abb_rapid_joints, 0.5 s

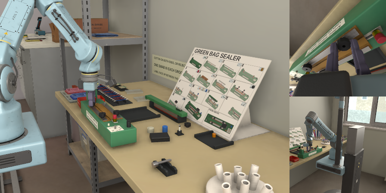R joints -64 44 -69 138 52 53 141, 386 68 81, 0 0 -100, 51 86 0, 23. Torso joints 457. Base. Camera 79 -977 417, 44 85 -28, 89 -46 0
MoveAbsJ [-63.9,44.1,-68.8,138.5,52.1,52.8,141.5], vmax, fine, tool0;
g_MoveTo 22.6;
Set_torso [457.2];
Set_base [0.0,0.0,0.0];

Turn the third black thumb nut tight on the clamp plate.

MoveAbsJ [-62.8,42.8,-67.1,138.2,51.6,51.0,136.1], vmax, fine, tool0;
g_MoveTo 37.6;
